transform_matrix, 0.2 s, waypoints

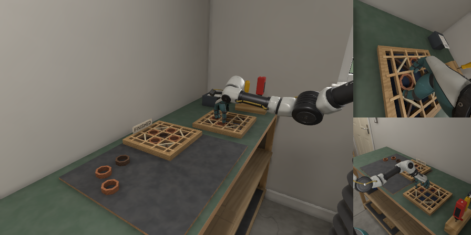R 502 -632 56, -2 1 -100, 50 -86 -2, 61, tips 15 9 125, 24 85 126, 6 85 126, -10 40 66, -21 39 59. Base. Camera 427 420 469, 27 -89 -36, -96 -28 -2
matrix: 0.864 0.503 -0.021 0.502 0.503 -0.864 0.006 -0.632 -0.015 -0.016 -1.000 0.056; gripper: 0.061; thumb: 0.015 0.009 0.125; index: 0.024 0.085 0.126; middle: 0.006 0.085 0.126; ring: -0.010 0.040 0.066; little: -0.021 0.039 0.059
base: 0.000 0.000 0.000

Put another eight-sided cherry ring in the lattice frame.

matrix: 0.832 0.555 -0.014 0.522 0.555 -0.832 0.006 -0.607 -0.008 -0.013 -1.000 0.065; gripper: 0.060; thumb: 0.016 0.009 0.124; index: 0.023 0.085 0.126; little: -0.021 0.040 0.059
